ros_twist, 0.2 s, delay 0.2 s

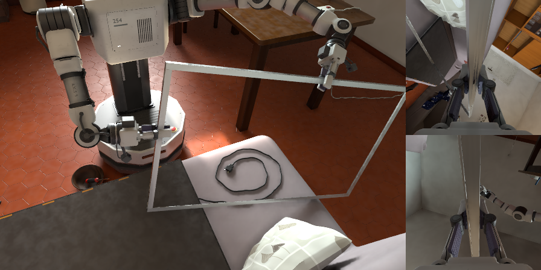R 698 -66 841, 20 97 -10, -95 17 -26, 14. L 773 455 931, 63 -65 -42, 59 4 81, 12. Camera 1262 -254 1465, -59 33 -73, 43 90 7

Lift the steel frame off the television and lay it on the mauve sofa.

right_twist: {linear: {x: -0.004, y: -0.002, z: 0.003}, angular: {x: -0.06, y: 0.02, z: -0.04}}
right_gripper: {position: 0.007}
left_twist: {linear: {x: 0.005, y: 0.005, z: -0.009}, angular: {x: -0.02, y: -0.02, z: -0.04}}
left_gripper: {position: 0.006}
